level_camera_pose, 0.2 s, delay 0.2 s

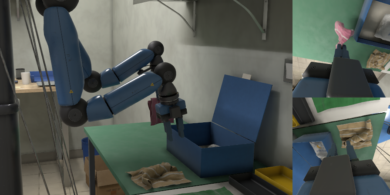R 103 358 1240, 18 98 10, -93 21 -31, 33. L 66 302 1684, 10 99 9, 35 4 -94, 5. Base. Camera 1334, 0 18 98, 100 0 0
R526589560518598510407521469033 L516575671510599509535504406005 B500500500

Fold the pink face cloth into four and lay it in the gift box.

L531572677506599512533509406007
